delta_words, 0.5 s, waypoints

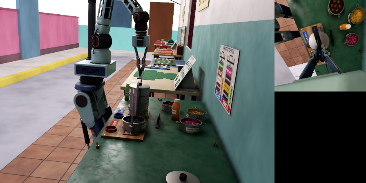R 34 232 1473, 6 100 2, 99 -5 -12, 10. Base. Camera 548, 1 25 97, 100 -5 0

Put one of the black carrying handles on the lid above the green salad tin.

R down 18 close 10 B500500500
